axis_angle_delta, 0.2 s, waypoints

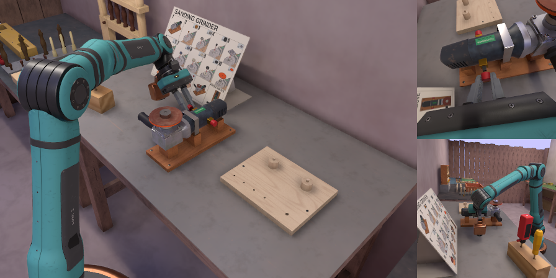R 487 523 90, 36 -60 -71, -86 -52 0, 19. Base. Camera 341 -538 810, 16 76 -63, 98 -20 0

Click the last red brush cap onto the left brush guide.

position: 0.3 -0.5 0.0; gripper: 1.0
base: 0.0 0.0 0.0
